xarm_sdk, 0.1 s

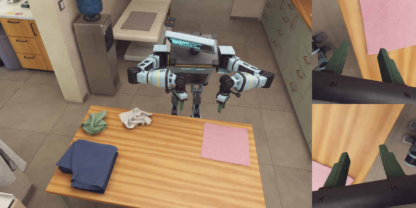R 467 -99 945, 14 1 -99, -88 -46 -13, 51. L 478 182 946, 14 1 -99, 83 -54 12, 50. Base. Camera 1584 -190 2033, -72 -4 -69, -6 100 0
right.set_servo_cartesian([466.9, -99.1, 945.3, -172.5, -3.2, -62.9])
right.set_gripper_position(393)
left.set_servo_cartesian([477.6, 182.5, 945.8, 173.3, -5.0, 57.5])
left.set_gripper_position(386)
base.move(0.0, 0.0, 0.0)

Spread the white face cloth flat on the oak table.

right.set_servo_cartesian([466.9, -98.9, 945.2, -172.5, -3.2, -62.9])
left.set_servo_cartesian([477.8, 182.9, 945.7, 173.3, -5.0, 57.5])
base.move(-2.7, -34.8, 1.1)
